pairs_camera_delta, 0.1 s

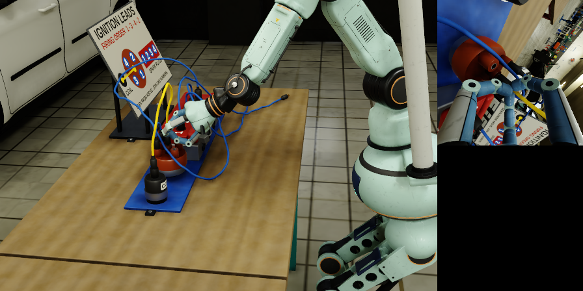R -142 -29 1601, -81 46 36, -55 -80 -23, 2, tips 0 -5 127, 11 3 133, -10 4 133. Base. Camera 770, -3 -91 -42

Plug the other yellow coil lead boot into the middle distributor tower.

position x=+0 y=+11 z=+5 rotation rx=+0.0 ry=+0.2 rz=-0.3 grip=-2 thumb thumb_x=+0 thumb_y=+3 thumb_z=-2 index index_x=-17 index_y=-7 index_z=-14 middle middle_x=+17 middle_y=-9 middle_z=-14 | base forward=+0 left=+0 turn_left=+0.0
